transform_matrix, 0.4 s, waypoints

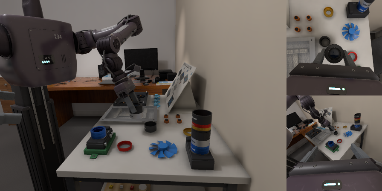R 372 -291 1055, 27 89 -35, 90 -37 -22, 110. L 471 103 929, 44 8 -90, 23 -97 3, 57. Base. Camera 807 -462 1166, -45 85 -27, 89 45 -4
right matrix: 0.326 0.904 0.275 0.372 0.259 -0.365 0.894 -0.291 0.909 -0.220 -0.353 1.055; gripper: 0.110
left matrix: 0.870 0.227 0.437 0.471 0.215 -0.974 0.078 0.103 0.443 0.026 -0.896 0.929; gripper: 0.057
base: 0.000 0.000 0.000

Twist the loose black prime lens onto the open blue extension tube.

right matrix: 0.325 0.905 0.276 0.372 0.260 -0.366 0.894 -0.292 0.910 -0.219 -0.354 1.055
left matrix: 0.872 0.219 0.438 0.397 0.199 -0.976 0.092 0.014 0.448 0.007 -0.894 0.937; gripper: 0.051
